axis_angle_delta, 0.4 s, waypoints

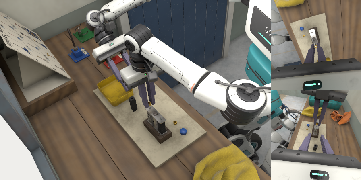R 552 -123 155, -24 75 -62, 95 30 0, 40. L 524 -32 148, 0 0 -100, 98 21 0, 13. Camera 635 570 876, -8 -67 -73, -95 27 -14

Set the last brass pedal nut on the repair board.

left position: -3.5 -1.3 0.0; rotation: 0.00 0.00 -1.00 19.1; gripper: 0.0
